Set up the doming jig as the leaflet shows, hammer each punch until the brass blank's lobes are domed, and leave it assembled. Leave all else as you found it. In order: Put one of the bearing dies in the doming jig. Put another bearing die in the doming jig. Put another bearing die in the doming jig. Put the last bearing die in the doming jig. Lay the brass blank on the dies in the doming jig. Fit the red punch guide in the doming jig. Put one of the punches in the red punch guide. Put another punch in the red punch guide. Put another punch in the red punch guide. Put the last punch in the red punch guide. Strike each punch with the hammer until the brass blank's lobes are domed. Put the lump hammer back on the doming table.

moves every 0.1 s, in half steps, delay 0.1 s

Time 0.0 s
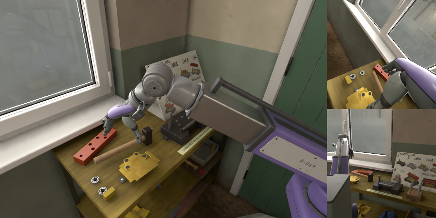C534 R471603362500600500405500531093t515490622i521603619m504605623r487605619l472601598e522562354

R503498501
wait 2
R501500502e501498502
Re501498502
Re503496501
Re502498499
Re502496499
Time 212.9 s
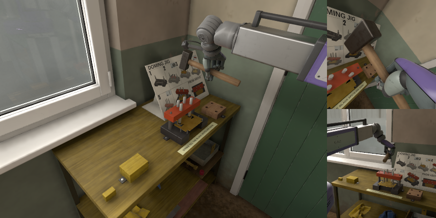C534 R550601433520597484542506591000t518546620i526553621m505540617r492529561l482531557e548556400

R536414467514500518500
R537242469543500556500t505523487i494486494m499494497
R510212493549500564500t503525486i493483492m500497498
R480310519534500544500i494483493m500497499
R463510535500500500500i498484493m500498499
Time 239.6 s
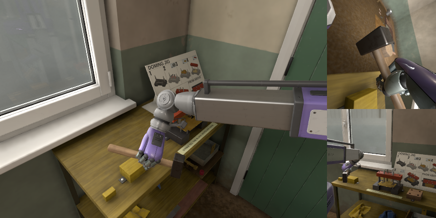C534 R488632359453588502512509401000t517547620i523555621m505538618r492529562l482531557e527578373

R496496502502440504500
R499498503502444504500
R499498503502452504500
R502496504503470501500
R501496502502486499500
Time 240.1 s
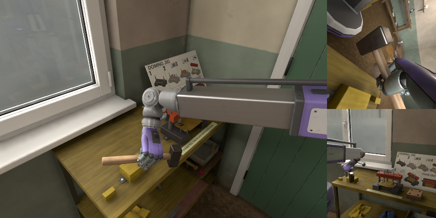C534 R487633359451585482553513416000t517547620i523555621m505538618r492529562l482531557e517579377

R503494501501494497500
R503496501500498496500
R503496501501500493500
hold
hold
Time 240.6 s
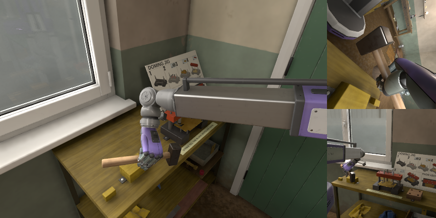C534 R487633359453586481555512418000t517547620i523555621m505538618r492529562l482531557e515579378

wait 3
R504494500
hold
hold
R503496501
hold
B503498500
B511491500
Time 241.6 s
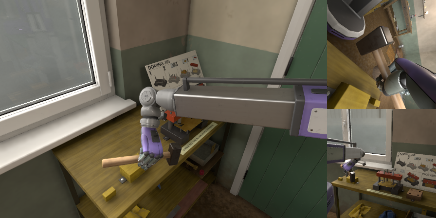C534 R487633359453586481555512418000t517547620i523555621m505538618r492529562l482531557e515579378

B521481500
R500498506500500496500 B531472500
B539465500
R499498503 B543462500
B544462500
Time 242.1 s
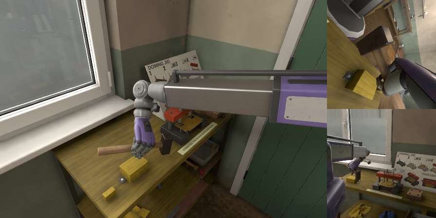C534 R477632376453586481555512418000t517547620i523555621m505538618r492529562l482531557e503578398

B541464500
B535469500
B527477500
B516487500
hold
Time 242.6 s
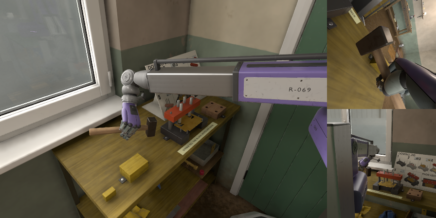C534 R464633398453586481555512418000t517547620i523555621m505538618r492529562l482531557e492578417

hold
hold
hold
hold
hold
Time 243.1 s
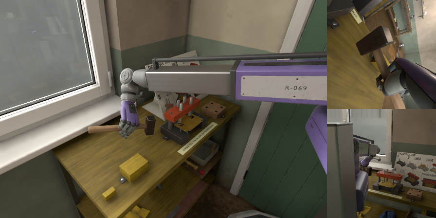C534 R464632398453586481555512418000t517547620i523555621m505538618r492529562l482531557e491578417

hold
R500518500500498496500
R498542501
R498552501500498496500
R501546502500498496500
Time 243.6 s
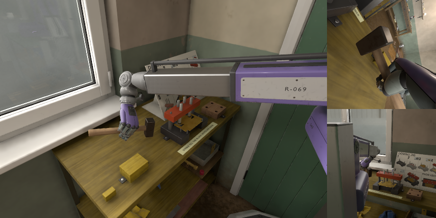C534 R463639398454587480556511418000t517547620i523555621m505538618r492529562l482531557e490585417

R503536501
R503528501
R503522501
R503520501
R502510499
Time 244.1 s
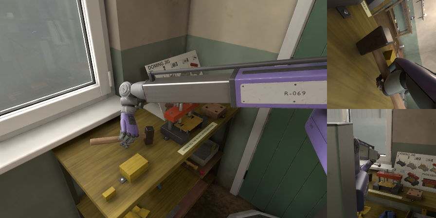C534 R463649398455587480557510419000t517547620i523555621m505538618r492529562l482531557e489593418

hold
hold
hold
R503498501500500500500t501514493i499491497r500500501l501500500
Rt500501500i500499500r500500501l500500501
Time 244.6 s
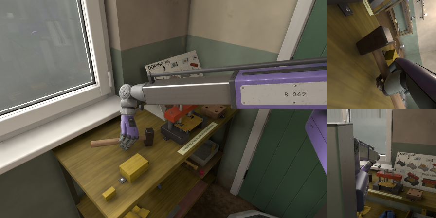C534 R463650398455587480557511418000t517547620i523555621m505538618r492529562l482531557e489594418

Rt500499500i500501500r500500499l500500501
Rm500501500r500500499l501500500
Rt499500499i499500500m501502500r500500499l501500500
Rt499500499i499501500m501503500r499500500
Rt499495500i499504501m502508502r500500501l500500501
Rt497488501i500509501m503516504r499501507l500501504
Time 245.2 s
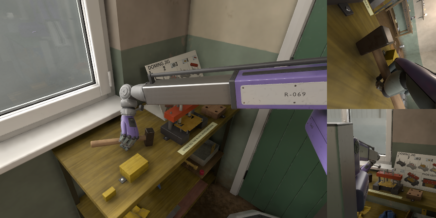C534 R463650398455587480557511418000t518545620i523558622m505538617r492529562l482531557e489594418

Rt496481501i500511501m502523505r499501508l501500506
Rt495477500i501512500m501522504r499502512l501501509
Rt497482500i501512500m501517502r500501506l501500506
Rt500490500i501511499m499515501l500501504
Rt501498501i500505499r500501503l500501502
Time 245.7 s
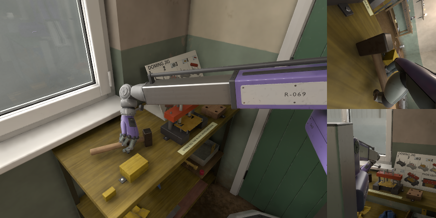C534 R463650398455587480557510419039t514519621i524576623m508569623r492530574l482531566e489594418

Ri500501499l500501502
Ri500498500r500501503l500501502
Ri500497500m500501500r500500502l501500504
hold
Ri500499500
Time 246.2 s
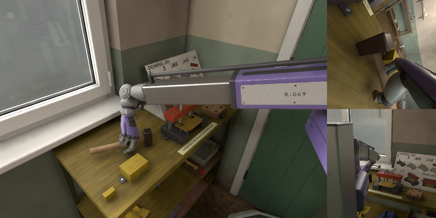C534 R463650398455587480557510419040t515520622i524575623m506575623r492531578l482532570e489594418

hold
R502486499
R502464499
R502446499
R503436501
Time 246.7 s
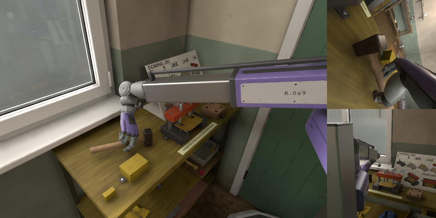C534 R463644398455587480557510419040t515520622i524575623m506575623r492531578l482532571e489588418

R501424502
R503410501
R502412499
R502434499
R500460500
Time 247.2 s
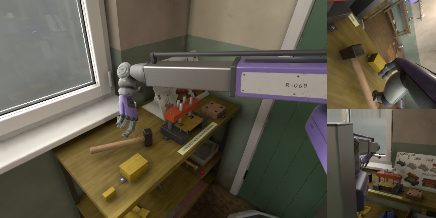C534 R463624398455587480557511419040t515520622i524575623m506575623r492531578l482532571e489571417

hold
hold
hold
hold
hold
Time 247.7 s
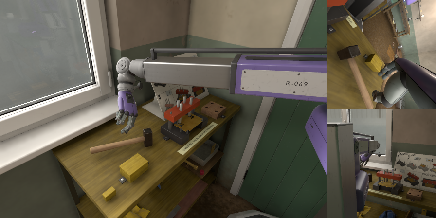C534 R463622398455587480557510419040t515520622i524575623m506575623r492531578l482532571e489569417

hold
hold
hold
hold
hold
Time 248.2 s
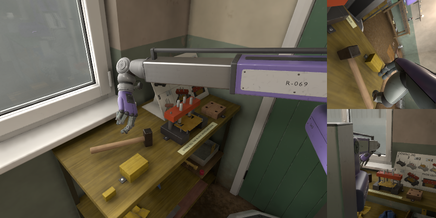C534 R463622398455587480557510419040t515520622i524575623m506575623r492531578l482532571e489569417

done
